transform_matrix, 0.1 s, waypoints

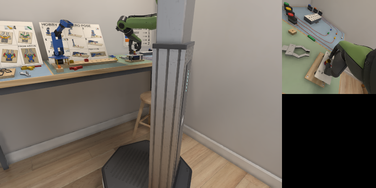R 270 -418 866, 2 -2 -100, -49 -87 0, 10, tips 18 29 107, 17 65 108, 6 44 70, -10 40 61. Base. Camera -233 625 990, 37 -85 -37, -92 -40 0
matrix: 0.870 -0.493 0.024 0.270 -0.493 -0.870 -0.015 -0.418 0.028 0.002 -1.000 0.866; gripper: 0.010; thumb: 0.018 0.029 0.107; index: 0.017 0.065 0.108; middle: 0.006 0.044 0.070; ring: -0.010 0.040 0.061
base: 0.000 0.000 0.000

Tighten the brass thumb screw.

matrix: 0.991 0.132 -0.005 0.269 0.132 -0.991 0.026 -0.422 -0.002 -0.026 -1.000 0.866; gripper: 0.011; index: 0.018 0.064 0.108; middle: 0.006 0.044 0.073; ring: -0.010 0.040 0.065
